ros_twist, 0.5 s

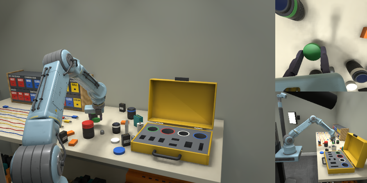R 688 193 50, 30 16 -94, 46 -89 0, 48. Base. Camera -336 -465 544, 89 37 -27, 38 -93 -2

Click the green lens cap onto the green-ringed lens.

twist: {linear: {x: 0.122, y: 0.114, z: 0.083}, angular: {x: 0.00, y: -0.02, z: -0.37}}
gripper: {position: 0.038}
cmd_vel: {linear: {x: 0.000, y: 0.000}, angular: {z: 0.000}}
